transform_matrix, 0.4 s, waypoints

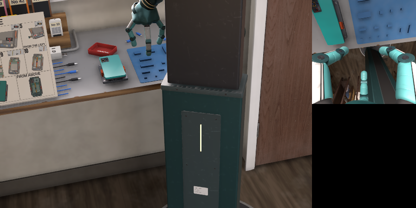R 164 257 148, 0 1 -100, -16 -99 -1, 84, tips 0 -50 153, 43 25 152, -43 25 153. Base. Camera -1395 -237 979, 80 24 -55, 26 -96 -5
matrix: 0.988 -0.158 0.003 0.164 -0.158 -0.988 0.005 0.257 0.002 -0.006 -1.000 0.148; gripper: 0.084; thumb: 0.000 -0.050 0.153; index: 0.043 0.025 0.152; middle: -0.043 0.025 0.153
base: 0.000 0.000 0.000

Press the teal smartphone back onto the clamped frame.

matrix: 0.987 -0.163 0.002 0.161 -0.163 -0.987 -0.002 0.245 0.002 0.002 -1.000 0.155; thumb: 0.000 -0.051 0.153; index: 0.044 0.025 0.152
